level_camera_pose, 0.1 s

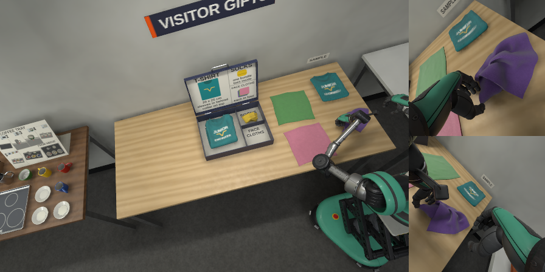R 885 1292 777, -3 100 5, -43 -5 90, 40, tips 15 19 124, 21 74 126, 4 74 126, -13 75 122, -28 77 109. L 687 1428 752, 6 97 -22, 23 -23 -95, 31, tips 15 -24 124, 21 -70 125, 4 -70 125, -13 -71 122, -28 -73 109. Base. Camera 2270, -14 87 47, 99 16 0
R721823444497600505457495590040t500500500i500500500m500500500r500500500l500500500 L672857438506597478523477405031t500500500i500500500m500500500r500500500l500500500 B500500500

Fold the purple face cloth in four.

L672860437506597478523477405031
